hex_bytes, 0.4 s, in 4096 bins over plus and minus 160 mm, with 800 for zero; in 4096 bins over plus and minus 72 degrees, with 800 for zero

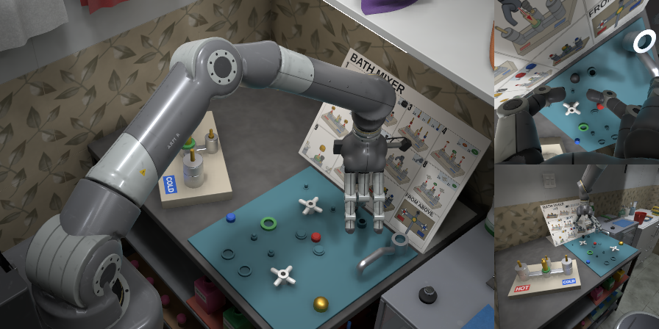R 254 1254 1181, 0 100 1, 1 1 -100, 34, tips 0 -30 158, 30 125 156, 0 27 160, -30 122 159. Base. Camera 1343, 0 71 71, 100 0 0

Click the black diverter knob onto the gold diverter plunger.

8007FE841800800800C8F800800800800800800800800800800800800800800800
